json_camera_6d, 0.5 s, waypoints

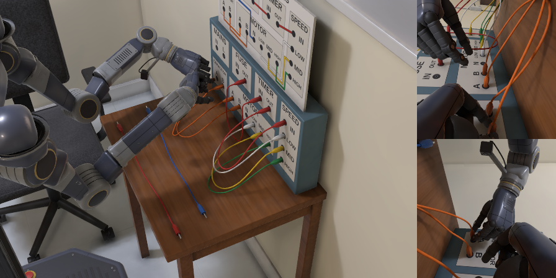R -4 -134 1604, 69 12 72, -41 -75 52, 11, tips 15 28 125, 16 65 125, 6 44 74, -10 40 66, -21 39 59. L 1 -193 1727, 74 29 61, -47 -42 78, 1, tips 16 -36 124, 16 -58 126, 7 -45 63, -10 -43 56, -22 -42 51. Base. Camera 1120, -3 -73 -69
{"right": {"position": [-0.004, -0.134, 1.604], "rotation": [-0.598, 0.651, 0.467, -0.413, -0.750, 0.516], "gripper": 0.011, "thumb": [0.015, 0.028, 0.125], "index": [0.016, 0.065, 0.125], "middle": [0.006, 0.044, 0.074], "ring": [-0.010, 0.040, 0.066], "little": [-0.021, 0.039, 0.059]}, "left": {"position": [0.001, -0.193, 1.727], "rotation": [-0.482, 0.859, 0.173, -0.472, -0.420, 0.775], "gripper": 0.001, "thumb": [0.016, -0.036, 0.124], "index": [0.016, -0.058, 0.126], "middle": [0.007, -0.045, 0.063], "ring": [-0.010, -0.043, 0.056], "little": [-0.022, -0.042, 0.051]}, "base": [0.000, 0.000, 0.000]}

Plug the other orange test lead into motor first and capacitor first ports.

{"right": {"position": [-0.003, -0.134, 1.605], "rotation": [-0.599, 0.651, 0.467, -0.413, -0.750, 0.516], "gripper": 0.011, "thumb": [0.016, 0.029, 0.124], "index": [0.015, 0.065, 0.125], "middle": [0.006, 0.044, 0.074], "ring": [-0.010, 0.040, 0.065], "little": [-0.021, 0.039, 0.059]}, "left": {"position": [0.006, -0.195, 1.729], "rotation": [-0.479, 0.860, 0.175, -0.473, -0.421, 0.774], "gripper": 0.000, "thumb": [0.016, -0.049, 0.119], "index": [0.018, -0.044, 0.121], "middle": [0.007, -0.045, 0.064], "ring": [-0.010, -0.043, 0.056], "little": [-0.022, -0.042, 0.051]}, "base": [0.000, 0.000, 0.000]}
